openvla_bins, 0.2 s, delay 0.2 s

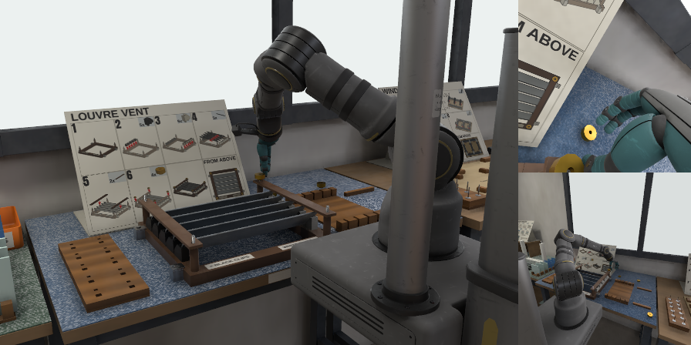R 15 -6 1272, 1 96 26, 5 -27 96, 36, tips 12 19 104, 20 67 105, 5 68 105. Base. Camera 421, -1 -96 -26

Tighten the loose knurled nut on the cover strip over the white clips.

119 128 128 128 128 128 141 129 126 129 128 128 128 128 128 128 128 128 128
